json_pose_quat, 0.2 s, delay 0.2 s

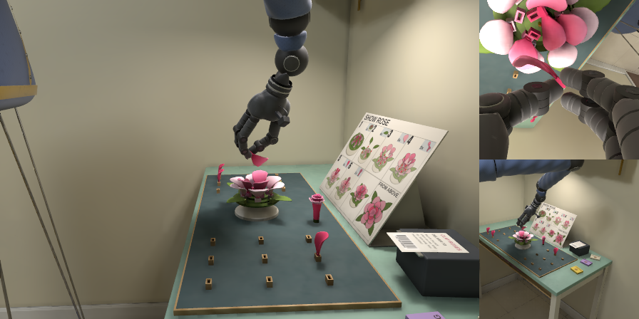R 719 -98 993, -24 44 -87, -97 -14 19, 0, tips 0 -7 174, 15 9 176, -15 13 178. Base. Camera 435 -926 1174, 28 93 -23, 96 -30 -2
{"arm": {"position": [0.719, -0.098, 0.993], "rotation": [0.085, -0.715, 0.650, 0.243], "gripper": 0.000, "thumb": [0.000, -0.007, 0.174], "index": [0.015, 0.009, 0.176], "middle": [-0.015, 0.013, 0.178]}, "base": [0.000, 0.000, 0.000]}

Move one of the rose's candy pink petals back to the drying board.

{"arm": {"position": [0.706, -0.051, 0.995], "rotation": [0.001, -0.766, 0.623, 0.157], "thumb": [0.000, -0.002, 0.172], "index": [0.015, 0.005, 0.175]}, "base": [0.000, 0.000, -0.001]}
